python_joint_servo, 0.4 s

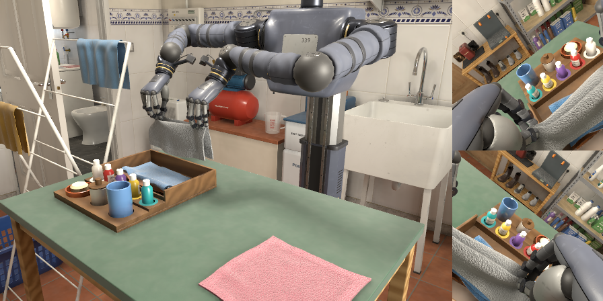R joints 67 91 -78 131 62 -49 46, 429 -324 220, -1 11 -99, 99 10 0, 0, tips 16 40 124, 21 54 126, 4 56 126, -12 50 119, -28 49 110. L joints 79 -1 -89 104 41 -93 98, 432 -153 220, -1 -10 -99, -99 12 -1, 1, tips 17 -40 124, 21 -56 127, 5 -55 126, -13 -47 122, -28 -49 109. Torso joints 810. Base. Camera 1237 634 507, -73 -61 -32, -64 77 -1
right.servo_j([1.174, 1.590, -1.360, 2.292, 1.084, -0.862, 0.807])
right.gripper.move(0.000)
right.move_thumb(0.016, 0.040, 0.124)
right.move_index(0.021, 0.054, 0.126)
right.move_middle(0.004, 0.056, 0.126)
right.move_ring(-0.012, 0.050, 0.119)
right.move_little(-0.028, 0.049, 0.110)
left.servo_j([1.372, -0.019, -1.559, 1.823, 0.721, -1.624, 1.705])
left.gripper.move(0.001)
left.move_thumb(0.017, -0.040, 0.124)
left.move_index(0.021, -0.056, 0.127)
left.move_middle(0.005, -0.055, 0.126)
left.move_ring(-0.013, -0.047, 0.122)
left.move_little(-0.028, -0.049, 0.109)
torso.move(0.810)
base.move(0.000, 0.000, 0.000)

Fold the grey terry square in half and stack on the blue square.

right.servo_j([1.146, 1.672, -1.356, 2.179, 1.252, -0.764, 0.563])
right.move_thumb(0.020, 0.074, 0.105)
right.move_index(0.019, 0.031, 0.115)
right.move_middle(0.005, 0.044, 0.120)
left.servo_j([1.355, -0.163, -1.551, 1.639, 0.719, -1.596, 1.666])
left.gripper.move(0.000)
left.move_thumb(0.020, -0.075, 0.105)
left.move_index(0.019, -0.032, 0.115)
left.move_middle(0.005, -0.044, 0.120)
